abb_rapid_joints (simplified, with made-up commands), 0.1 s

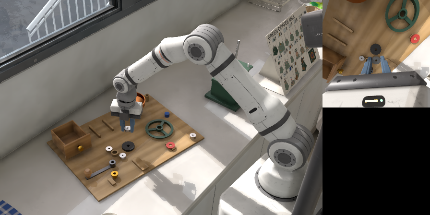R joints -13 46 90 0 44 -110, 642 131 115, 0 0 -100, -84 -55 0, 25. Torso joints 536. Base. Camera -281 953 1233, 52 -57 -64, -73 -69 2
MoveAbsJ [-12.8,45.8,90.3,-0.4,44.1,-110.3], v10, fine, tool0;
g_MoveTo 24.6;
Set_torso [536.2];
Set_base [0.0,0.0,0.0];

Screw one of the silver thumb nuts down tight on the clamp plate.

MoveAbsJ [-8.1,41.8,95.1,-0.7,43.4,-114.8], v400, fine, tool0;
g_MoveTo 0.0;
Set_base [-0.2,0.0,0.0];
